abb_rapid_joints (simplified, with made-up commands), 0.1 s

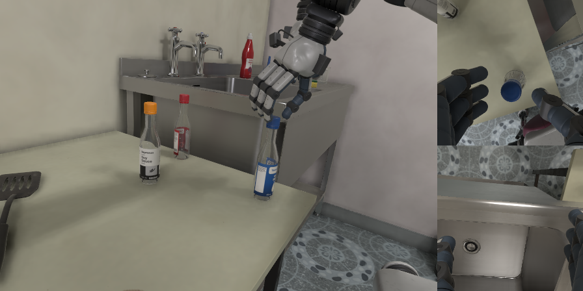R joints 155 53 49 111 -66 -79 -43, 541 -291 259, 0 0 -100, 0 100 0, 126, tips 0 -75 145, 23 74 147, 0 74 147, -23 74 147. L joints 149 8 56 115 -83 -50 155, 535 -14 201, 32 -8 -94, -55 -82 -12, 51, tips 0 35 145, 23 -34 147, 0 -33 147, -23 -34 147. Torso joints 112. Camera 429 547 296, 35 -88 -31, -91 -40 9
T_ROB_R: MoveAbsJ [155.2,52.6,48.8,111.3,-66.1,-79.4,-43.4], v10, fine, tool0;
T_ROB_R: g_MoveTo 126.1;
T_ROB_R: Set_thumb [0.0,-75.3,145.1];
T_ROB_R: Set_index [23.0,73.6,146.7];
T_ROB_R: Set_middle [0.0,73.6,146.7];
T_ROB_R: Set_ring [-23.0,73.6,146.7];
T_ROB_L: MoveAbsJ [149.0,8.1,55.9,115.4,-82.8,-49.6,154.7], v10, fine, tool0;
T_ROB_L: g_MoveTo 50.6;
T_ROB_L: Set_thumb [0.0,35.0,144.9];
T_ROB_L: Set_index [23.0,-34.0,146.5];
T_ROB_L: Set_middle [0.0,-33.3,146.9];
T_ROB_L: Set_ring [-23.0,-34.0,146.5];
Set_torso [111.5];

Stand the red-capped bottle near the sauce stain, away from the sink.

T_ROB_R: MoveAbsJ [155.0,52.6,48.7,111.4,-66.2,-79.3,-43.3], v20, fine, tool0;
T_ROB_L: MoveAbsJ [149.9,9.8,58.8,111.8,-77.9,-52.6,147.1], v300, fine, tool0;
T_ROB_L: g_MoveTo 51.6;
T_ROB_L: Set_thumb [0.0,35.6,145.0];
T_ROB_L: Set_index [23.0,-34.0,147.2];
T_ROB_L: Set_middle [0.0,-33.8,146.9];
T_ROB_L: Set_ring [-23.0,-34.0,147.2];
Set_torso [112.7];
